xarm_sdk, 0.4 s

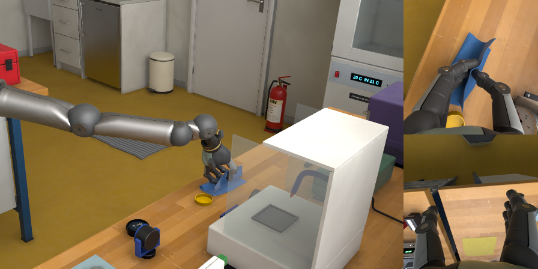R 545 -126 136, 0 0 -100, 0 100 0, 126, tips 0 -75 145, 23 74 147, 0 74 147, -23 74 147. L 639 770 36, 7 47 -88, 93 29 23, 0, tips 0 10 145, 23 4 144, 0 -7 149, -23 -21 145. Camera 1415 -359 802, -56 72 -41, 77 64 6
right.set_servo_cartesian([544.8, -125.7, 136.0, -179.9, -0.1, 179.9])
right.set_gripper_position(850)
right.move_thumb(0.0, -75.3, 145.1)
right.move_index(23.0, 73.6, 146.7)
right.move_middle(0.0, 73.6, 146.7)
right.move_ring(-23.0, 73.6, 146.7)
left.set_servo_cartesian([639.3, 770.0, 36.2, 165.3, -24.6, 113.7])
left.set_gripper_position(0)
left.move_thumb(0.0, 10.4, 145.5)
left.move_index(23.0, 3.6, 144.5)
left.move_middle(0.0, -6.8, 148.6)
left.move_ring(-23.0, -21.2, 145.4)

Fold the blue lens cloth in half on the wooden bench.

right.set_servo_cartesian([544.8, -125.9, 135.9, -179.9, 0.0, 179.9])
left.set_servo_cartesian([634.6, 770.0, 46.3, 166.9, -25.1, 113.9])
left.move_thumb(0.0, -0.2, 140.9)
left.move_index(23.0, 4.2, 144.2)
left.move_middle(0.0, 3.8, 144.7)
left.move_ring(-23.0, -20.9, 145.3)
